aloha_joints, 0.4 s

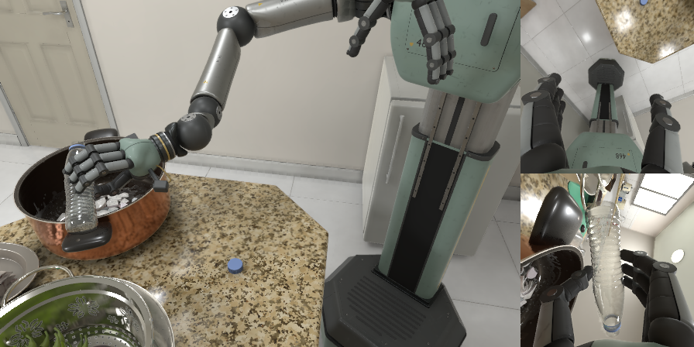R joints 73 49 -101 83 22 -43 65, 826 -340 200, 98 -16 -13, 18 33 93, 38, tips 0 -28 144, 23 26 146, 0 28 146, -23 28 146. L joints 148 13 -107 105 -71 53 -88, 411 11 411, 0 0 -100, 0 -100 0, 126, tips 0 76 145, 23 -74 147, 0 -74 147, -23 -74 147. Torso joints 819. Camera 960 270 610, -56 -58 -59, -71 70 -2
[2.576, 0.225, -1.872, 1.830, -1.248, 0.928, -1.534, 1.00, 0.000, 0.076, 0.145, 0.023, -0.074, 0.147, 0.000, -0.074, 0.147, -0.023, -0.074, 0.147, 1.276, 0.852, -1.755, 1.456, 0.389, -0.757, 1.128, 0.30, 0.000, -0.028, 0.144, 0.023, 0.026, 0.146, 0.000, 0.028, 0.146, -0.023, 0.028, 0.146, 0.819]

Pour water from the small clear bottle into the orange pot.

[2.576, 0.225, -1.872, 1.830, -1.248, 0.928, -1.534, 1.00, 0.000, 0.076, 0.145, 0.023, -0.074, 0.147, 0.000, -0.074, 0.147, -0.023, -0.074, 0.147, 1.275, 0.852, -1.755, 1.457, 0.390, -0.757, 1.128, 0.19, 0.000, -0.014, 0.140, 0.023, 0.020, 0.145, 0.000, 0.020, 0.145, -0.023, 0.020, 0.145, 0.819]
